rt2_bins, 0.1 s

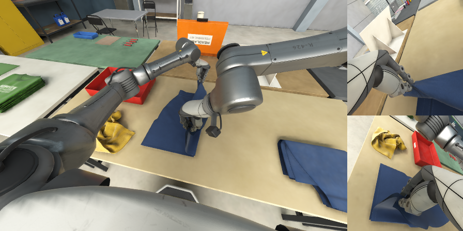R 375 4 207, 0 -13 -99, 44 89 -12, 0, tips 18 44 133, 23 60 136, 6 59 135, -11 54 131. L 781 -16 148, 0 -7 -100, -55 83 -6, 0, tips 17 -43 135, 27 -54 136, 2 -54 136, -11 -49 130. Base. Head 13 52. Camera 131 16 585, 60 14 -79, 22 -98 0

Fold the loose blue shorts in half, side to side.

0 128 134 123 124 127 128 255 128 128 128 128 128 128 128 128 128 128 128 128 128 132 125 126 129 128 255 128 128 128 128 128 128 128 128 128 128 128 128 128 128 128 128 128
